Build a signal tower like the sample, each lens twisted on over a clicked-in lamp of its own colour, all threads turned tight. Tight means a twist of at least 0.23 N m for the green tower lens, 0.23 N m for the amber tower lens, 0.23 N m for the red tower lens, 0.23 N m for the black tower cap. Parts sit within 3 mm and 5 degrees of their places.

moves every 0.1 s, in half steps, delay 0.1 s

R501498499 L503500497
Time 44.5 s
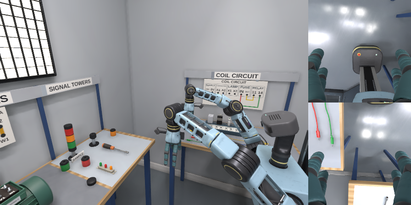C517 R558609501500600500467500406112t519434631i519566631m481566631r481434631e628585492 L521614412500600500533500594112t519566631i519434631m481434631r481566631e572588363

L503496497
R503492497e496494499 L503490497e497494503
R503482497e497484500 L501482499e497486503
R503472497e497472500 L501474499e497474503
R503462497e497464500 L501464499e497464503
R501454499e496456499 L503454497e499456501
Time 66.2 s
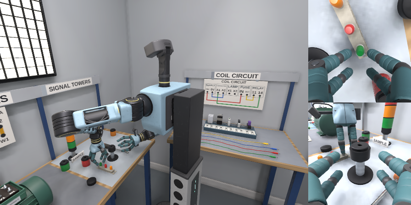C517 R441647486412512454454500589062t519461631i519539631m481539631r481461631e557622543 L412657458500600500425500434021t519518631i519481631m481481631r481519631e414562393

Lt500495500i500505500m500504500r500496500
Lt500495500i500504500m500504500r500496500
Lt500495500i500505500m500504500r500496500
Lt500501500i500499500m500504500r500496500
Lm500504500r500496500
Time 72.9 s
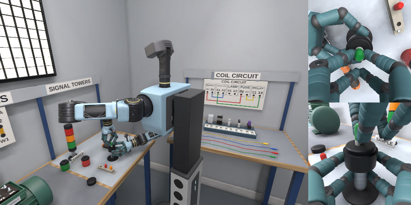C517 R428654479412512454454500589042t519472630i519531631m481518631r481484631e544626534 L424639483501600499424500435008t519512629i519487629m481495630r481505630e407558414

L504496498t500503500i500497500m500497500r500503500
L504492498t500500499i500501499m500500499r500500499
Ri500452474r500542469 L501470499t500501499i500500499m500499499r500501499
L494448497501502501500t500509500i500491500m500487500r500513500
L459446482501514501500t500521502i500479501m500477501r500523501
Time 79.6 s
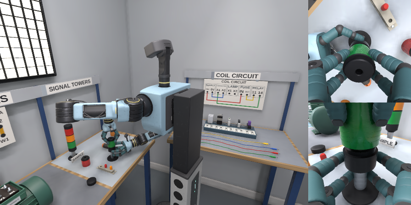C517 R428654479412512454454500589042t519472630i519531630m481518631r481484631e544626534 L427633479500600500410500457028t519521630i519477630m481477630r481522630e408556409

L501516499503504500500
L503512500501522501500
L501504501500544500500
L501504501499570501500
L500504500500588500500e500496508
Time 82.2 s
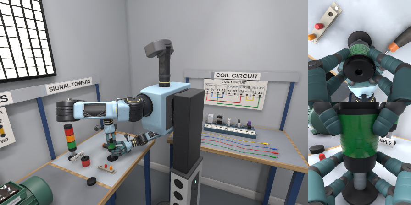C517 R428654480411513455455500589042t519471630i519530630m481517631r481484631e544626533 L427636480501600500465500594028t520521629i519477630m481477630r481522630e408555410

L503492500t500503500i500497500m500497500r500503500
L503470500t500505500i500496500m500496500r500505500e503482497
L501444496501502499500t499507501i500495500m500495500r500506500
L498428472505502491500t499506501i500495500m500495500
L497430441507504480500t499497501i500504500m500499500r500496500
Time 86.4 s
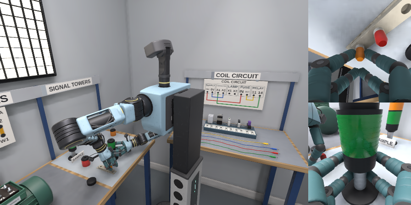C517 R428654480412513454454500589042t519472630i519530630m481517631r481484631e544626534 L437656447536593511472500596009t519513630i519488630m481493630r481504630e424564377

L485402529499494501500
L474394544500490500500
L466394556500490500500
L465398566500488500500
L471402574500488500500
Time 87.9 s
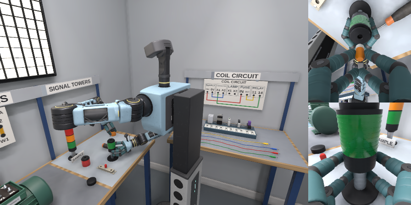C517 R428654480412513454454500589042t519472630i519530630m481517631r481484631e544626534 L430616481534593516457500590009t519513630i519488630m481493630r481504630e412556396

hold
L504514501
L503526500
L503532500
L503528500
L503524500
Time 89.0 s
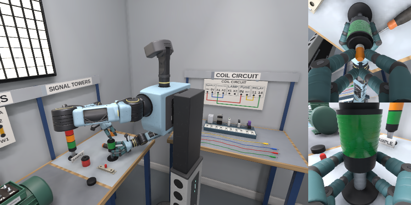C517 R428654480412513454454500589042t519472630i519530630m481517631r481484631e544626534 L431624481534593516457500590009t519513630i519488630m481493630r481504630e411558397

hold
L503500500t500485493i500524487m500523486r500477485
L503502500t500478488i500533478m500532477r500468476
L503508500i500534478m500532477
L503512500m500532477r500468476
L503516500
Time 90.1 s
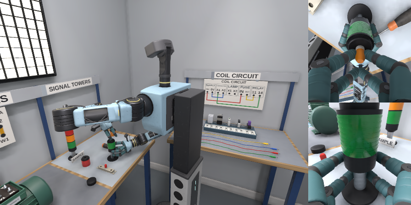C517 R428654480412513454454500589042t519472630i519530630m481517631r481484631e544626534 L431626481532593516457499590007t518513629i519489629m481494630r481503630e411559397

hold
L503510500
L503500500500500500500t500483493i500525486m500525484r500475483
Ri501453472m501457472r501543469 L503496500t500494498i500509497m500509496r500491496
Lt500501500i500499500m500499500r500501500
L503496500t500503500i500497500m500497500r500503500
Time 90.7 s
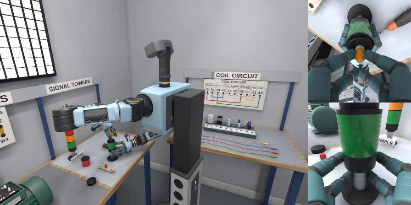C517 R428654480412513454454500589042t519472630i519530630m481517631r481484631e544626534 L431626481532594516456499590009t518513629i519488629m481494630r481504630e411559397

L503492500t500500499i500501499m500500499r500500499
L503472500t500501499i500499499m500499499r500501499e501486499
L502450507500496500500t500509500i500491500m500487500r500513500e501478496
L492448539501480499500t500522502i500479501m500478501r500525501
L482460577501460499500t500518502i500483501m500479501
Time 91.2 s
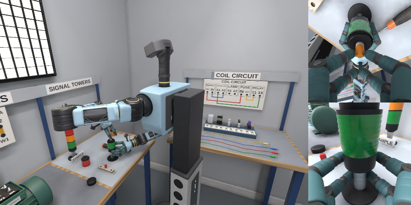C517 R428654480412513454454500589042t519472630i519530630m481517631r481484631e544626534 L431623481532593516456499590014t518516629i519485629m481491630r481507630e412557397

L472480606503444497500t501508501i500490501r500516500
L467498621503434497500
L467512624503432497500
L470520623504430498500
L470526623504430498500e491496597
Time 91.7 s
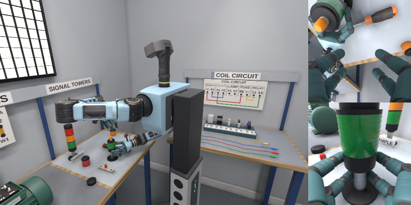C517 R428654480412512454454500589042t519472630i519530630m481517631r481484631e544626534 L424618501526593528426500567048t519532631i519468631m481469631r481531631e408554411

L470532621506430500500
L470538621506430500500
L470544618506430500500
L471548616507430501500
L472552615506430503500
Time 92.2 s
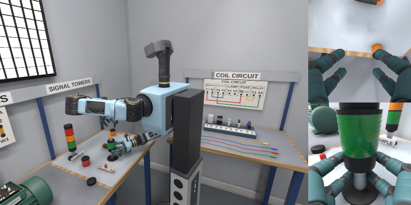C517 R428654480412513454454500589042t519472630i519530630m481517631r481484631e544626534 L417625527510592539403501523047t519532631i519468631m481468631r481532631e407555432

L474556613504430501500
L472558612503432503500
L477556600503438503500
L479550586503446503500
L486544563503460503500
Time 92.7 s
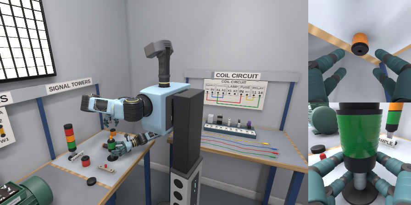C517 R428654480412512454454500589042t519472630i519530630m481517631r481484631e544626534 L410637551490591540403501475047t519532631i519468631m481468631r481532631e415561456

L492540539501474501500
L497530519500486503500
hold
hold
Rt500532487i501453472m501457472r501543469
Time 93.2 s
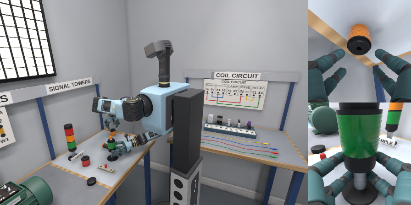C517 R428654480412512454454500589042t519472630i519530630m481517631r481484631e544626534 L407644560482591537410500456047t519532631i519468631m481468631r481532631e423568467

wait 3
Ri501453472m501457472r501543469
Ri501453472m501457473r501543469
Ri501453472m501457473r501543469
Ri501453472m501457472r501543469
hold
hold
L505514497
Ri501453472m501457472r501543469 L508530497
Ri501453472m501457472r501543469 L508546497
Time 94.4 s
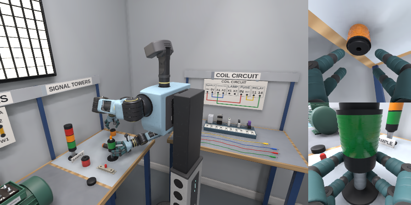C517 R428654480412512454454500589042t519472630i519530630m481517631r481484631e544626534 L407645560481591538410500456047t519532631i519468631m481468631r481532631e423568467

Ri501453472m501457472r501543469 L505552497
Ri501453472m501457472r501543469 L504550498
Ri501453472m501457472r501543469 L501542499t500495500i500505500m500505500r500495500
Ri501453472m501457472r501543469 L501530499
Ri501453472m501457472r501543469
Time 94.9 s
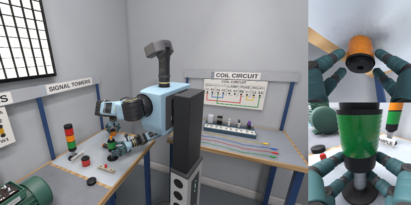C517 R428654480412512454454500589042t519472630i519530630m481517631r481484631e544626534 L408655560481591537410500456046t519531631i519469631m481469631r481531631e426574469

Ri501453472m501457472r501543469 L503506497t500496500i500505500m500505500r500495500
Ri501453472m501457472r501543469 L503502497t500496500i500505500m500505500r500495500
Ri501453472m501457472r501543469 Lt500501500i500499500m500505500r500501500
Ri501453472m501457472r501543469 Lt500495499i500510498m500510498r500490498
Ri501453472m501457472r501543469 Lt500481494i500529489m500528489r500471489
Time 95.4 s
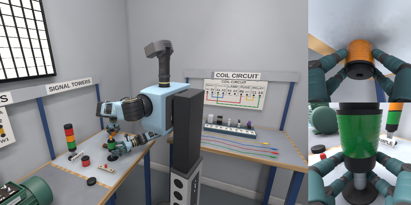C517 R428654480412512454454500589042t519472630i519530630m481518631r481484631e544626534 L408657559481591538410500456037t519527631i519473631m481474631r481527631e426575469

Ri501453472m501457472r501543469 Lt500470487i500544476m500542476r500456476
Ri501453472m501457472r501543469 Lt499468485i500545472m500544472r500454472
Ri501453472m501457472r501543469 Lt499470486m500544472
Ri501453471m501457472r501543468 L503486497501502499500r500457473
Ri501453471m501457472r501543468 L505464488501506499500
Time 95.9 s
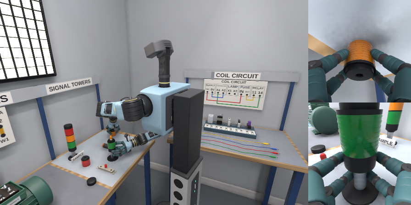C517 R428654480412512454454500589042t519472630i519530630m481517631r481484631e544626534 L408657559481591537410500456031t519524629i519476630m481477631r481523630e426576469

Ri501453472m501457473r501543469 L507438468501518501500
Ri501453472m501457473r501543469 L514420437501532501500e432430429
Ri501453472m501457473r501543469 L520412408500546500500
Ri501453472m501457472r501543469 L524412392499552499500
Ri501453472m501457472r501543469 L526416387499556499500
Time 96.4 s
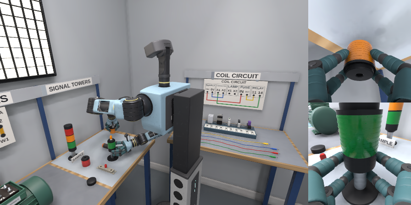C517 R428654480412512454454500589042t519472630i519530630m481518631r481484631e544626534 L410645551487590541404499471031t519524629i519476630m481477631r481523630e416565458

Ri501453472m501457472r501543469 L526420387496556499500
Ri501453472m501457472r501543469 L528422385496558499500
Ri501453472m501457472r501543469 L529426384496558499500
Ri501453472m501457472r501543469 L527428382496558499500
Ri501453472m501457472r501543469 L529434381494556500500
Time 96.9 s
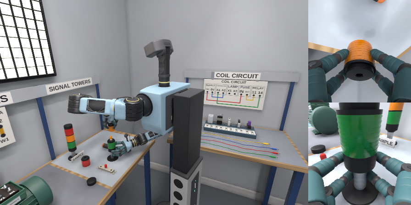C517 R428654480412512454454500589042t519472630i519530630m481517631r481484631e544626534 L415629527504591541401499511031t519523629i519476630m481477631r481523630e407555432

Ri501453472m501457472r501543469 L529438378494556500500
Ri501453471m501457472r501543468 L530442377494558500500
Ri501453471m501457472r501543468 L531448375494558500500
Ri501453471m501457472r501543469 L533452374494558500500
Ri501453471m501457472r501543469 L532462381494552500500
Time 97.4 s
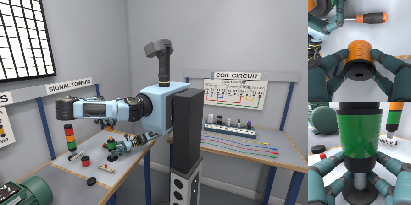C517 R428654480412513454454500589042t519472630i519530630m481517631r481484631e544626534 L421616501518592534413499549031t519523629i519476630m481477631r481523630e408552407

Ri501453471m501457472r501543469 L527474395496546502500
Ri501453471m501457472r501543468 L522498418497536500500
Ri501453471m501457472r501543468 L515524444497526500500
Ri501453471m501457472r501543469 L511544467
Ri501453471m501457472r501543469 L508554485e501508499
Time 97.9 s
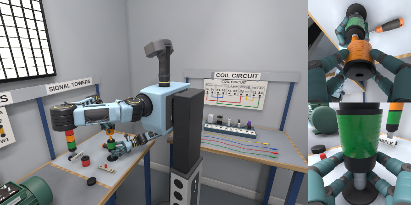C517 R428654479412513454454500589042t519472630i519530630m481518631r481484631e544626534 L426613480526593526432499573031t519523629i519476630m481477631r481523630e415554390

Ri501453471m501457472r501543469 L504544496
Ri501453471m501457472r501543469 L503526500
Ri501453471m501457472r501543469
Ri501453471m501457472r501543468
Ri501453471m502457472r501543469
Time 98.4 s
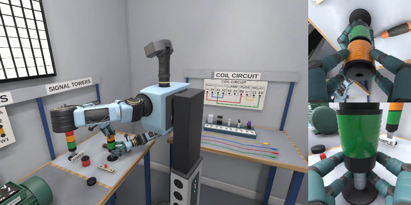C517 R428654480412513454454500589042t519472630i519530630m481517631r481484631e544626534 L427621479527593524434500575031t519523629i519476630m481477631r481523630e415556390

Ri501453471m502457472r501543469
Ri501453471m502457472r501543469
Ri501453471m502457472r501543469
Ri501453471m502457472r501543469
Ri501453471m502457472r501543469 L504498501
Ri501453471m502457472r501543469
Ri501453471m502457472r501543469
Ri501453471m502457472r501543469 L503498503
Ri501453471m502457472r501543469
Ri501453471m502457472r501543469
Ri501453471m502457472r501543469 L503500500
Ri501453472m502457473r501543469 L503506500500500497500
Ri502453472m502457473r501543469 L503514500
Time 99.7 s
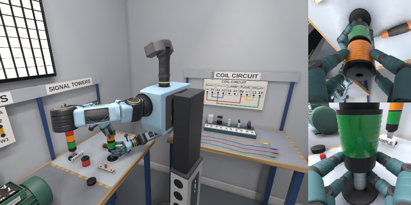C517 R428654480412513454454500589042t519472630i519530630m481517631r481484631e544626534 L427621479527593524434500575031t519523629i519476630m481477631r481523630e415556391

Ri502453471m502457472r501543469 L503518500
Ri502453471m502457472r502543469 L503518500500504500500t499472487m501544471r501457473
Ri502453471m502457472r502543469 L503512503500522500500
Ri502453472m502457473r502543469 L503504503500544500500
Ri502453471m502457472r502543469 L503504503500570500500
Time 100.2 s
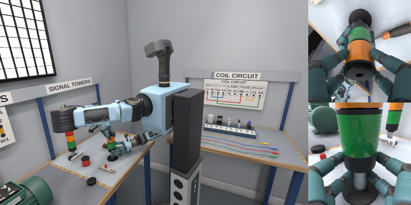C517 R428654480412513454454500589042t519472630i519530630m481517631r481484631e544626534 L427624479529593523437501577031t519524629i519476630m481477630r481523630e414556392

Ri502453471m502457472r502543469 L502504504500588500500
Ri502453471m502457472r502543469 L500504506500598500500
Ri502453471m502457472r502543469 L503504505500602500500e476492575
Ri502453472m502458473r502543469 L503504505500604500500
Ri502453471m502458472r502543469 L503502505500602500500
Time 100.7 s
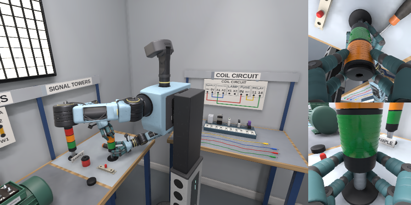C517 R428654480412513454454500589042t519472630i519530630m481517631r481484631e544626534 L427624479537593502492501600031t519523629i519476630m481477630r481523630e409556403

Ri502453471m502457472r502543469 L504502504500594500500
Ri502453471m502457472r502543469 L504502504500584500500
Ri502453472m502458473r502543469 L506502503500572500500
Ri502453472m502458473r502543469 L506502503500562500500
Ri502453472m502458473r502543469 L506502503500550500500
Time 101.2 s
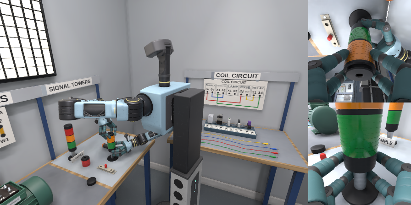C517 R428654480412513454454500589042t519472630i519530630m481517631r481484631e544626534 L427624479531593479554501584031t519523629i519476630m481477630r481523630e407555417

Ri502453471m502457472r502543469 L504502501500542500500
Ri502453471m502457472r502543469 L504502501500534500500t499472488i501545472m501544471r501457473e500494521
Ri502453472m502458473r502543469 L504502501500528500500
Ri502453472m502458473r502543469 L504502501500524500500
Ri502453472m502458473r502543469 L504502501500520500500
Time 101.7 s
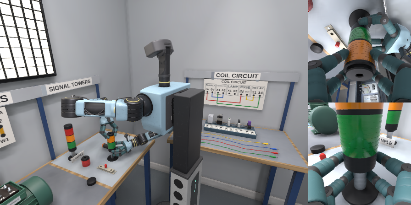C517 R428654480412513455454500589042t519472630i519530630m481518631r481484631e544626534 L427624480523593471576501565031t520523629i519476630m481477630r481523630e406554422

Ri502453472m502457473r502543469 L504502501500514500500
Ri502453472m502458473r502543469
Ri502453472m502458473r502543469
Ri502453472m502458473r502543469
Ri502453472m502458473r502543469
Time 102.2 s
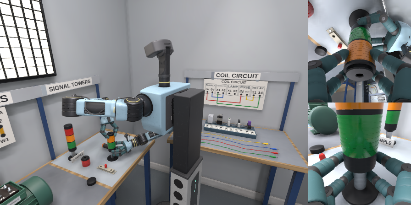C517 R428654480411513455455500589042t519472630i519530630m481517631r481484631e545626533 L427624480521593469581501559031t520523629i519476630m481478630r481523630e406554423

Ri502453472m502458473r502543469 Li501545471m501543471r501457473
Ri502453472m502458473r502543469 Lt499485495i501526489m501525489r501475490
Ri502453472m502458473r502543469 L503500500500502500500t500499500i500499500m500500501r500499500
Ri502453472m502458473r502543469 L504498501500500500500t500502500i500498500m500498500r500502500
Ri502453472m502458473r502543469 Lt500504500i500497500m500497500r500504500
Ri502453472m502457473r502543469 L503482500t500504500m500498499
Ri502453471m502458472r502543468 L503456500
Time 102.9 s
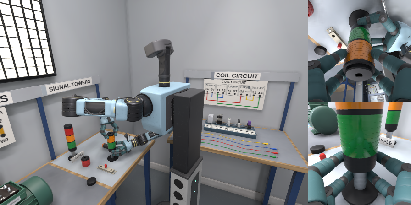C517 R428654480412513455454500589042t519472630i519530630m481518631r481484631e544626533 L427624480521593469580501559037t520525629i519472631m481474631r481526631e406554423

Ri502453472m502458473r502543469 L491432492500512500500t500501500r500501500
Ri502453472m502458473r502543469 L471420479500528500500t500499500
Ri502453472m502458473r502543469 L444434461500548500500t498497502i500504501m500504501r500496501
Ri502453472m502457473r502543469 L423462445504564501500
Ri502453472m502457473r502543469 L425502430510574504500t499497502i500504501e509500427
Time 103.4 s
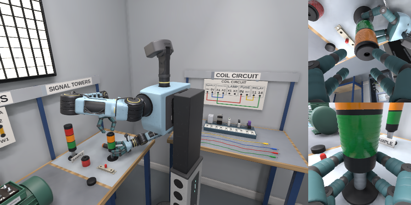C517 R428654480412513454454500589042t519472630i519530630m481518631r481484631e544626534 L423612477517593468588501548038t520527630i519472631m481474630r481527631e407550419

Ri502453472m502458473r502543469 L446542419517578505500t500496500i500505500m500504500r500496500e516514401
Ri502453472m502458473r502543469 L477572418523580502500t500496499i500506499m500506499r500494499
Ri502453472m502458473r502543469 L506592422527580500500t500486495i500522492m500522492r500478492
Ri502453471m502457473r502543469 L526598429528580496500t500493498i500510497m500510497r500490497
Ri502453471m502457473r502543469 L539602436528578493500t500501501i500497501m500496501r500504501
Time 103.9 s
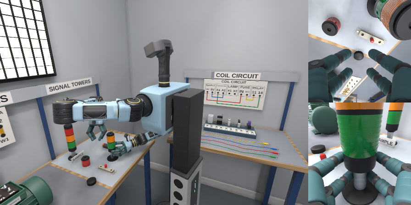C517 R428654479412513454454500589042t519472630i519530630m481518631r481484631e544626534 L412620461499597476600500494021t519519630i519482630m481483630r481517630e411553399

Ri502453472m502458473r502543469 L544598442526576491500m500489504r500511504
Ri502453472m502458473r502543469 L541590448525570490500t500505502
Ri502453472m502458473r502543469 L535580458519558490500
Ri502453471m502458473r502543469 L524568470514540491500
Ri502453471m502458473r502543469 L516550482508524494500
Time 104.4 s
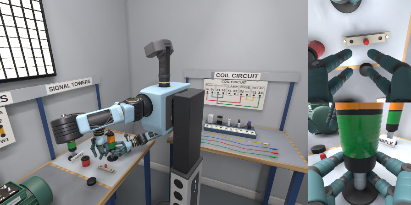C517 R428654479412513454454500589042t519472630i519530630m481518631r481484631e544626534 L419641450498600497583500444024t519520631i519480631m481480631r481520631e422562379

Ri502453471m502458473r502543469
Ri502453471m502458473r502543469 L504510498
Ri502453471m502458473r502543469
Ri502453471m502458473r502543469
Ri502453471m502458473r502543469
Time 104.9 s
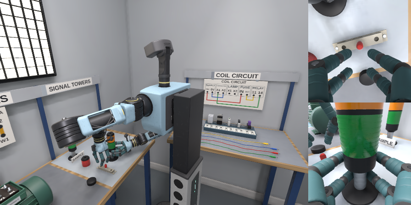C517 R428654480412513454454500589042t519472630i519530630m481518631r481484631e544626534 L421648447500600500577500436024t519520631i519480631m481480631r481520631e424563377

Ri502453471m502458473r502543469 L503502500
Ri502453471m502458473r502543469 L501520499
Ri502453471m502458473r502543469 L500542500
Ri502453471m502458473r502543469 L500556500
Ri502453471m502458473r502543469 L501556501t500495500i500505500m500505500r500495500
Ri502453471m502458473r502543469 L503540500
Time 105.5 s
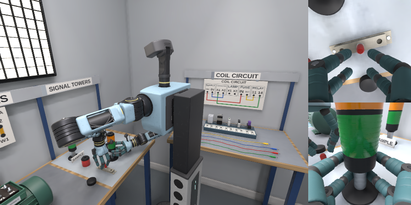C517 R428654479412513454454500589042t519472630i519530630m481518631r481484631e544626534 L421655447500600500577500436024t519520631i519480631m481480631r481520631e423564379

Rt499532487i502453471m502458473r502543469 L503522500t500495500i500505500m500505500r500495500
Ri502453471m502458473r502543469 Lt500495500i500505500m500505500r500495500
Ri502453471m502458473r502543469 Lt500495500i500505500m500505500r500495500
Ri502453471m502457473r502543469 Lt500499500i500505500m500505500r500495500
Ri502453471m502457472r502543469 Lt500501500i500499500m500505500r500495500
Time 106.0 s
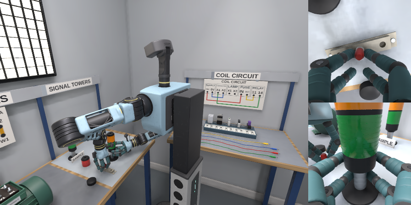C517 R428654480412513454454500589042t518472630i519530630m481518631r481484631e544626534 L421659447500600500577500436012t519514631i519485631m481487631r481513631e421565381

Ri502453471m502457472r502543469 Li500499500m500505500r500495500
Ri502453471m502457472r502543469 Lm500505500r500495500
Ri502453471m502457473r502543469 Lm500505500r500495500
Ri502453471m502457473r502543469 Lt500495499i500507498m500505498r500495498
Ri502453471m502457472r502543469 Lt500491497i500513495m500510495r500490495
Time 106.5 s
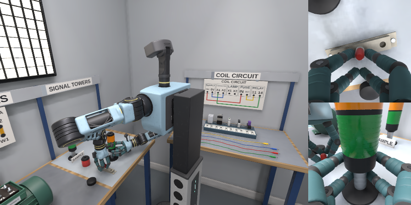C517 R428654480412513454454500589042t518472630i519530630m481518631r481484631e544626534 L421659447500600500577500436014t519515631i519485632m481493632r481507632e421565381

Ri502453471m502457472r502543469 Lt500488495i500518492m500514491r500485491
Ri502453471m502457472r502543469 Lm500514492
Ri502453471m502457472r502543469 Lt500489495i500518492m500514492r500485492
Ri502453471m502457472r502543469 Lt500489496r500486493
Ri502453471m502457472r502543469
Ri502453471m502457472r502543469 L503486500
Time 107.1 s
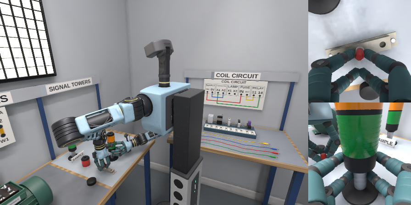C517 R428654480412513454454500589042t518472630i519530630m481518631r481484631e544626534 L421659447500600500577500436009t519512631i519487631m481494630r481505630e421565381

Ri502453471m502457472r502543469 L503462500
Ri502453471m502457472r502543469 L496434507499504501500
Ri502453471m502457472r502543469 L484408521499512501500
Ri502453471m502457472r502543469 L471396533500518500500
Ri501453471m502457472r501543469 L460392545500522500500
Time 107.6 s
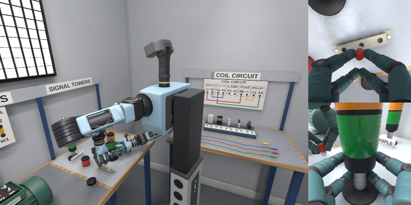C517 R428654480412513454454500589042t518472630i519530630m481518631r481484631e544626534 L420650448500600500575500434009t519513631i519487631m481494630r481505630e423563379

Ri501453471m502457472r501543469 L455394551499524499500
Ri501453471m502457472r501543469 L455394556499526499500e468472541
Ri501453471m502457472r501543469e500496494 L465392560500526500500e466464547
Ri501453471m501457472r501543469 L482392568500524500500
Ri501453471m501457472r501543469 L511396569500524500500
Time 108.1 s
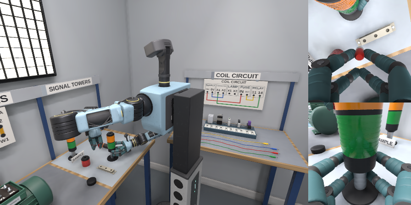C517 R428654480412513454454500589042t518472630i519530630m481518631r481484631e544625534 L410627459500600500563500422009t519513631i519487631m481494630r481505630e419558384

Ri501453471m501457472r501543469 L539404570500524500500
Ri501453471m501457472r501543469 L559418566500524500500
Ri501453471m501457472r501543469 L568432559500522500500
Ri501453471m501457472r501543469 L563456546500518500500
Ri501453471m501457472r501543469 L547484531500512500500
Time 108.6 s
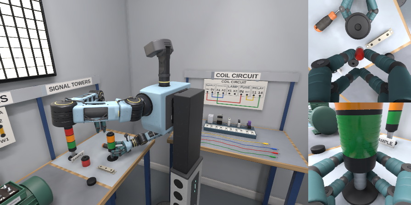C517 R428654480412513454454500589042t518472630i519530630m481518631r481484631e544625534 L417608473500600500549500413009t519513631i519487631m481494630r481505630e412551397

Ri501453471m501457472r501543469 L529502518
Ri501453471m501457472r501543469
Ri501453471m501457472r501543469
Ri501453471m501457472r501543469
Ri501453471m501457472r501543469
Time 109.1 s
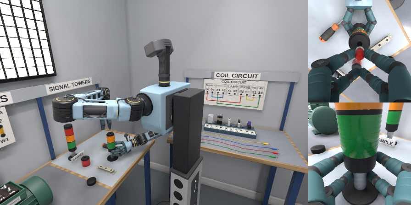C517 R428654480412513454454500589042t518472630i519530630m481518631r481484631e544625534 L423607477500600500544500410009t519513631i519487631m481494630r481505630e410550402

Ri501453471m501457472r501543469
Ri501453471m501457472r501543469 L504502501
L503512503e500494503
L503524503e499500504
L503528503
L504528501
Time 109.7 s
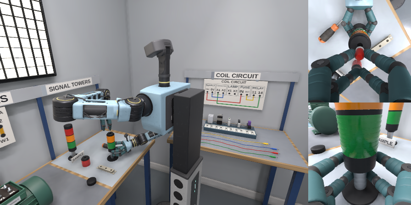C517 R428654480412513454454500589042t518472630i519530630m481518631r481484631e544626534 L423609477500600500544500410009t519513631i519487631m481494630r481505630e410549402

L503524500
L503522500
L503514500
hold
hold
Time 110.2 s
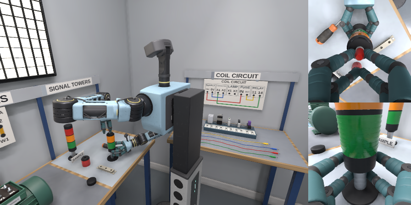C517 R428654480412513454454500589042t518472630i519530630m481518631r481484631e544626534 L423614477500600500544500410009t519513631i519487631m481494630r481505630e410551403

hold
L503500500t500487494i500521490m500518490r500482490
L503504500t500479490i500531482m500528482r500472482
L503508500t500476487i500536477m500532477r500468477
L504512501
L504518501
L503522500r500468476
